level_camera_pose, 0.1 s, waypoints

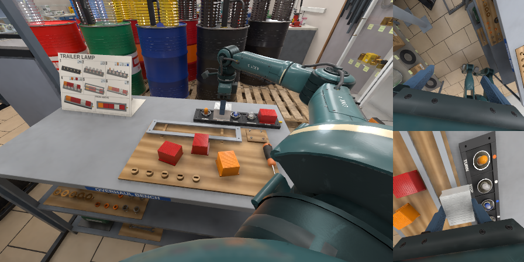R 114 355 575, 1 100 0, 20 -1 98, 57. L -515 120 -33, 1 100 1, 77 -1 64, 110. Base. Head -40 40. Camera 476, 0 65 76, 100 0 0
R528589394501600500520499598057 L371530242501600501577499564110 B500500500 E500500

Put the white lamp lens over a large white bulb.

R541589399501600500518499598047 L371530242500600500577500564110 E504499
